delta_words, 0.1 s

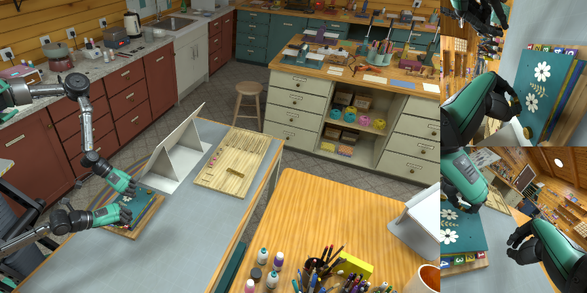R -335 844 643, 36 91 21, 76 -42 50, 3, tips 15 38 124, 23 56 126, 6 56 126, -10 40 66, -21 39 60. L -357 885 816, 36 86 36, -71 0 70, 7, tips 16 -31 124, 16 -61 126, 7 -45 63, -10 -42 56, -22 -41 51. Base. Camera 977, 1 61 79, 100 -1 0

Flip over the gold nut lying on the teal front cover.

R right 0t500499500i500499500m500499500r500500500l500500500 L left 2 down 3 near 2 tipaway 7 tipright 8 close 7t501488497i502512496m500500500r500500500l500500500 B500500500
